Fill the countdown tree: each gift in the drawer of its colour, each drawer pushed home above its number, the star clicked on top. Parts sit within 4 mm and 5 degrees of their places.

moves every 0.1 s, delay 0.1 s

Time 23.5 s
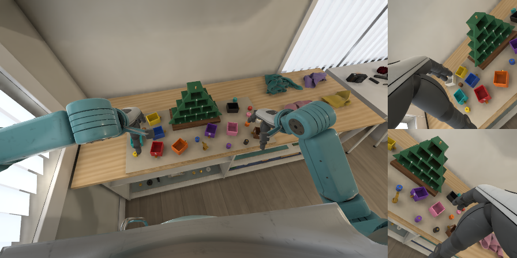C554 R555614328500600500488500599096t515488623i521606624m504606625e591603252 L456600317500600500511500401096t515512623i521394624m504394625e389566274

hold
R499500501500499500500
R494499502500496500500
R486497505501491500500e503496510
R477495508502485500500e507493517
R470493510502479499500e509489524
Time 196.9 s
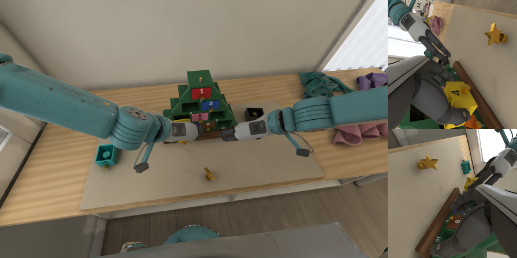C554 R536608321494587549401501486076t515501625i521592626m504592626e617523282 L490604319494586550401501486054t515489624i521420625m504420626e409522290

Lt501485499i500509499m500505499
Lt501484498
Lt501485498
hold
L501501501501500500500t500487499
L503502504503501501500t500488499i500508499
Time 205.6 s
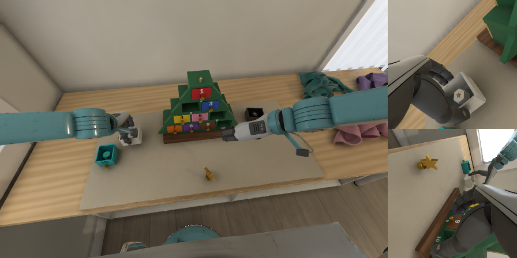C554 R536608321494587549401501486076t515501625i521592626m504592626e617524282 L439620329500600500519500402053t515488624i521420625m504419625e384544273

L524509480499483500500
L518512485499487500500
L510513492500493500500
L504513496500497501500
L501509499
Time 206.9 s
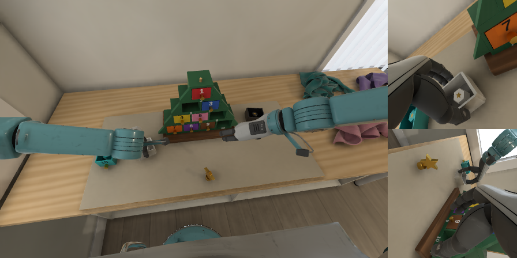C554 R536608321494587549401501486076t515501625i521592626m504592626e617524282 L451627320499600500546500411056t515489624i521418625m504418625e396553282

L500500500t500502500i500498500m500497500
Lt500505500i500495500m500494500
L500499500t500509500i500491500m500491500
L500495500
L499490500
L499485500e497489501
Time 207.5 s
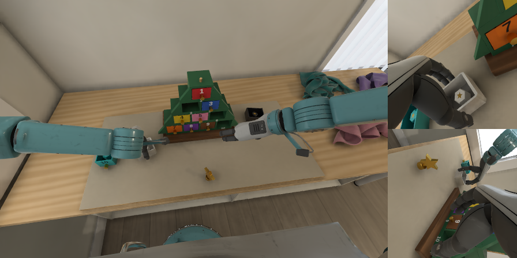C554 R536608321494587549401501486076t515501625i521592626m504592626e617524282 L451625320499600500546500411075t515498624i521408625m504408625e395553281

L500481500500501500500
L499474498499510501500
L497470496499520503500
L497473495499531504500e479472485
L498479496499539505500
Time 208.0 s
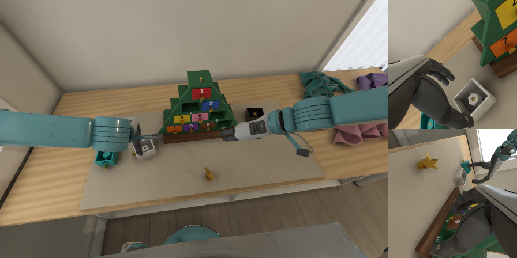C554 R536608321494587549401501486076t515501625i521592626m504592626e617523282 L450613319496600499527500404076t515499624i521408625m504407625e391545280

L499482498500542506500
L498484498501543506500
L498485499502543506500e483479478
L498486500503543506500e486478480
L498487501504543505500e489479482
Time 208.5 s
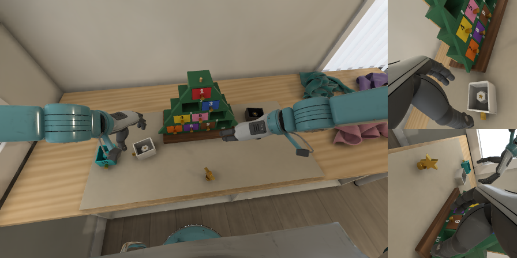C554 R536608321494587549401501486076t515501625i521592626m504592626e617524282 L449604318487599508451500413076t515499624i521408625m504407625e379533268

L497490501505542504500e493478486
L497496501505535503500
L498502500504528502500e503482500
L499506499504525502500
L498507499504525502500e501496502
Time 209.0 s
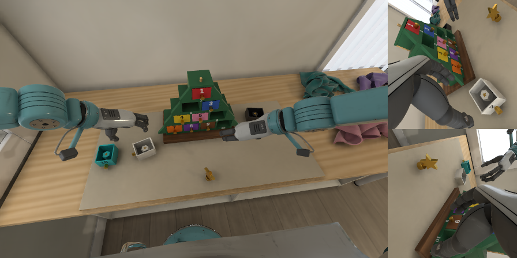C554 R536608321494587549401501486076t515501625i521592626m504592626e617524282 L447601319491597523408501460076t515499624i521408625m504407625e377522262

L498509499504525501500e495516498
L498509499504525500500e491530495
L498508498504526500500e492536495
L497510497505531500500e495537496
L497513497506538499500e501531503
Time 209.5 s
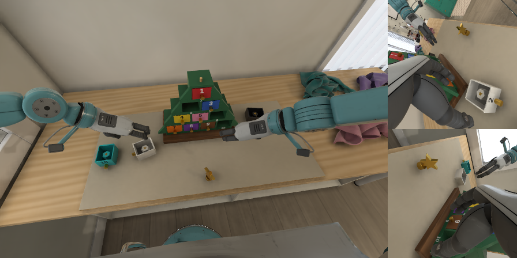C554 R536608321494587549401501486076t515501625i521592626m504592626e617523282 L447605318503595532400501506076t515499624i521408625m504407625e375530261

L496515498507542498500e507525510
L497516499507543497500e512520516
R500500500 L497517499506541496500e517518521
L498518500505539496500e520516523
L498518500504531496500e519514520
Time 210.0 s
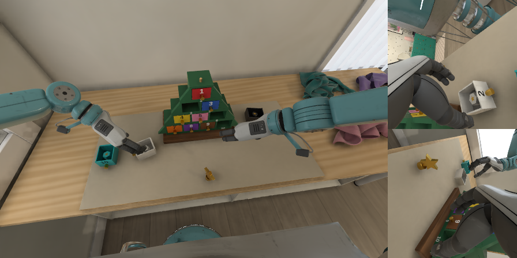C554 R536608321494587549401501486076t515501625i521592626m504592626e617524282 L446614317532590529431501573076t515499624i521408625m504407625e379544267

L499517501503522497500
L499511500502511499500
hold
L500501500500500501500
L500500500
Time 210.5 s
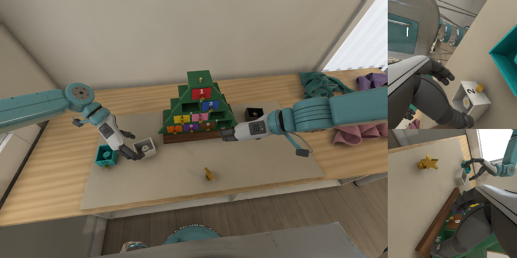C554 R536608322494587549401501486076t515501625i521592626m504592626e617524282 L446620317542588522454500589076t515499624i521408625m504407625e385550274

L500501500t500497500i500503500m500502500
L499512500500501501500t500491500i500509500m500508500
L499524500t500487500i500512500m500512500
L499521500500501501500t500497500i500502500m500501500
L499510500t500487500i500508500m500504500
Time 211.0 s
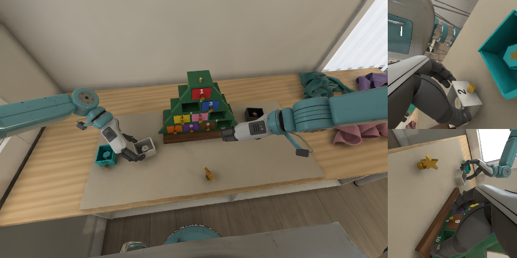C554 R536608321494587549401501486076t515501625i521592626m504592626e617524282 L446627317541589521455500589058t515489624i521417625m504416625e387553275

L500503500t501475496i499516498m500508498
Lt502466492i499523496m501513498
L500501500501500499500m501510498
L500499500501500498500t502471493m500511498
L502491497501498498500t502476496i500518498m500509499
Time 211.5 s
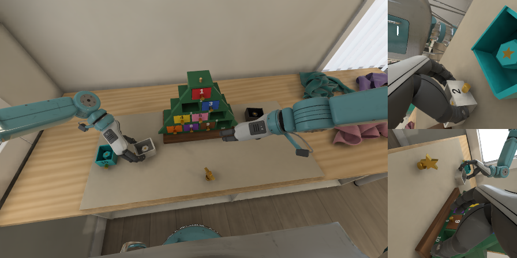C554 R536608322494587549401501486076t515501625i521592626m504592626e617524282 L445627317542588522455500589052t515485624i521419625m504418625e387554274

L506481494500495499500t502481497i500515498m500507499e489488492
L514475485500491500500t501487498i500511499m500505499e483484487
L522476476500487500500t501490499i500508500m500503500e480485481
L527479470500483500500t500493500i500507500m500502500e481487480
L530481469500481499500t500492499e484488481
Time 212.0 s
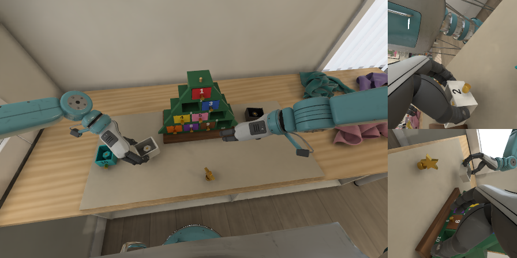C554 R536608321494587549401501486076t515501625i521592626m504592626e617524282 L454616308537588531438499579054t515487625i521419626m504418625e379547267

L530484471500482499500t501487499i499509499m500504500e489488487
L527486474500484499500t501483497i499512498m500505499e495487494
L524488479500485499500t501481497i499513498
L521489484500487499500
L520490488499488500500t501484498i500511499
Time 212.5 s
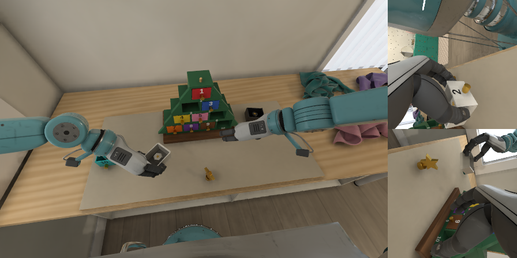C554 R536608321494587549401501486076t515501625i521592626m504592626e617524282 L467609296528587541418499557053t515487624i521419625m504419625e376540264

L520491490499488500500t501485498
L521490494500489499500t501486498i500510499m500504499
L521489498500489499500
L522488504500487500500t501486499
L523487509500485500500m500503500
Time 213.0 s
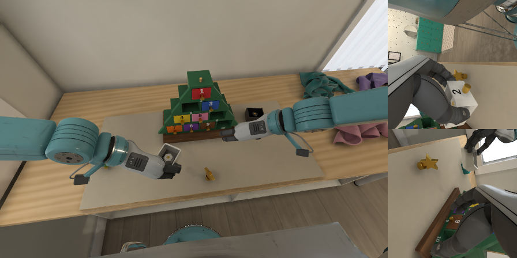C554 R536608321494587549401501486076t515501625i521592626m504592626e617524282 L477604294520587546409499541053t515487624i521419625m504419625e380536269

L526486517500483500500
L528484523500481500500
L530482530500479499500
L531482535501478499500
L527484535501481499500
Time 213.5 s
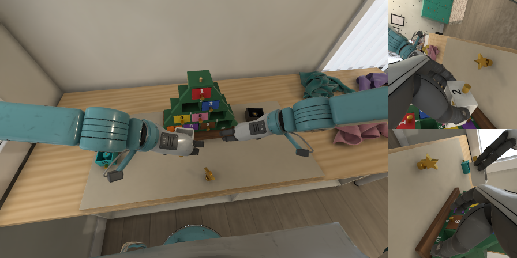C554 R536608321494587549401501486076t515501625i521592626m504592626e617524282 L491595306503587550400499507053t515487625i521419625m504418626e393543281

L521487532501486500500
L512492526500491500500
L505496521500495500500e509494505
L501499512
L499500504
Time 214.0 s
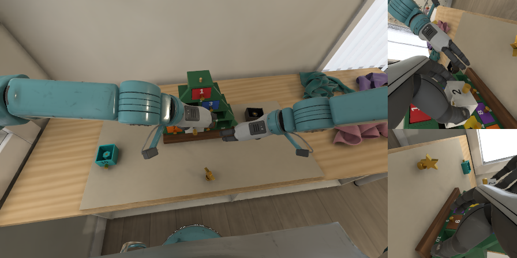C554 R536608322494587549401501486076t515501625i521592626m504592626e617524282 L499591320493587550401499488053t515487625i521419625m504418626e406542290

L499500500
L500500500501500500500
hold
L500500500
hold
L499499503501499499500
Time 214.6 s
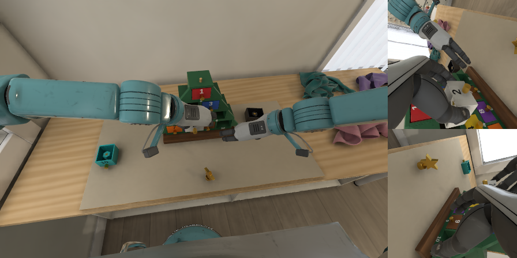C554 R536608322494587549401501486076t515501625i521592626m504592626e617524282 L499591321493586550401499488053t515487625i521419625m504418626e406542290

L499499507
L499499511501500499500
L498499515
L497500518
L498500519
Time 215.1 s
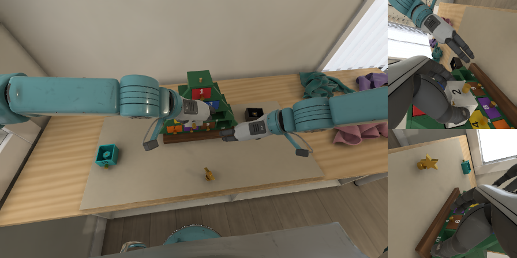C554 R536608322494587549401501486076t515501625i521592626m504592626e617524282 L498590326494586552401501487053t515487625i521419625m504418626e406542290

L498500518
L498500516
L499500510
hold
hold
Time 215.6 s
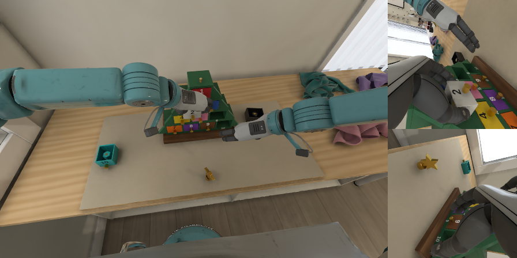C554 R536608322494587549401501486076t515501625i521592626m504592626e617524282 L497590334494586551401501487053t515487625i521419625m504418626e406541290

hold
Lt501493500i500505500m500502500
L500500501t500499500i500501500m500501500
Lt500501500i500499500m500499500
Lt500501500i500498500m500498500
Lt500501500i500498500m500497500
Lt500502500i500497500m500497500
Lt500508500i500493500m500492500
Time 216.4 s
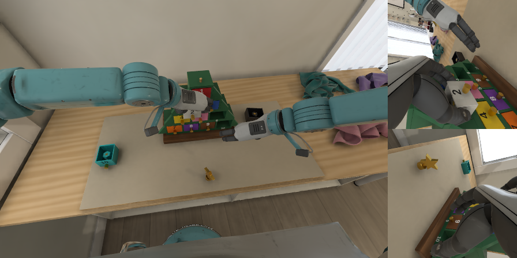C554 R536608322494587549401501486076t515501625i521592626m504592626e617524282 L497590334494585552401501487058t515490625i521417626m504417626e406541290

L500501498t500509500i500491500m500491500
L502503485
L502505472m500498500
L494507469e489506494
L484508474e482504490
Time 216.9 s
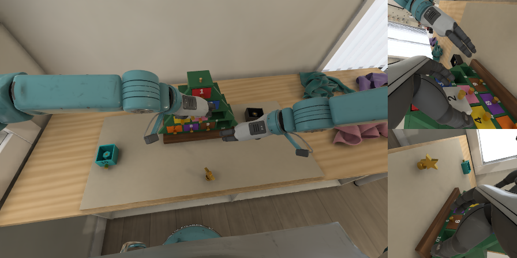C554 R536608322494587549401501486076t515501625i521592626m504592626e617524282 L498592328494585552401501487076t515499625i521408626m504407626e405543289

L477508481
L475507489
L483504501
L493501510
L498500516
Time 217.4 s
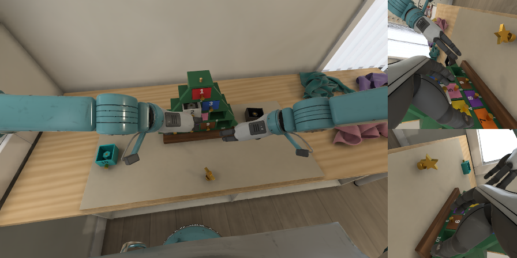C554 R536608322494587549401501486076t515501625i521592626m504592626e617524282 L488595320494585552401501487077t515499625i521408626m504408626e395545283

L498500518
L498500517
L498500513
L499500508
hold
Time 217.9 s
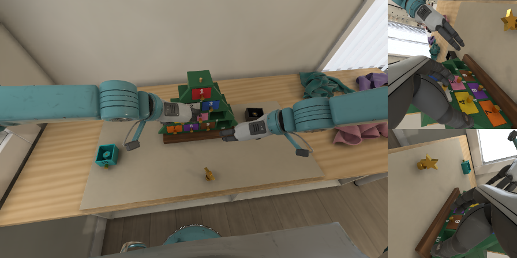C554 R536608321494587549401501486076t515501625i521592626m504592626e617524282 L486595328494586551401501487077t515499625i521408626m504408626e396543284

L501499495
L502499486
L503500475
L504500470
L503500479e499502499
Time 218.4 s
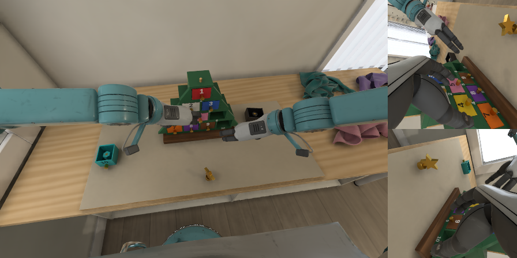C554 R536608321494587549401501486076t515501625i521592626m504592626e617524282 L487595323494585552401501487077t515499625i521408626m504408626e395544283

L501500492e499499500
Le500498501
hold
hold
B500499501
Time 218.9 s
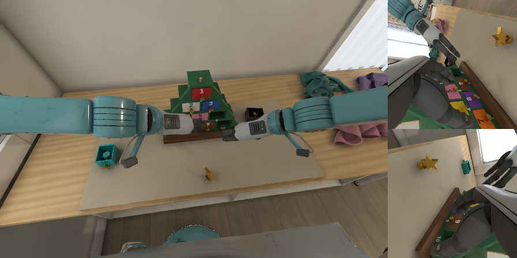C554 R536608321494587549401501486076t515501625i521592626m504592626e617524282 L488594318494585552401501487077t515499625i521408626m504408626e395544283

B499491508
B498478521
B496463535
B496452545
B496447551
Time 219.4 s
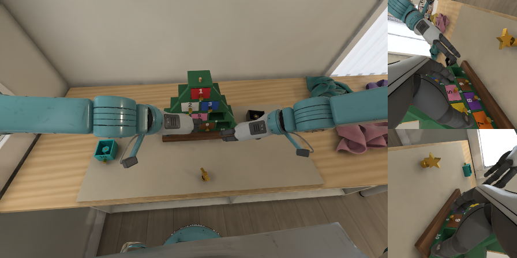C554 R536608321494587549401501486076t515501625i521592626m504592626e616524280 L488594318494585552401501487077t515499625i521408626m504408626e394544285

B496447551
B496451547
B496460538
B497474525
B499490510
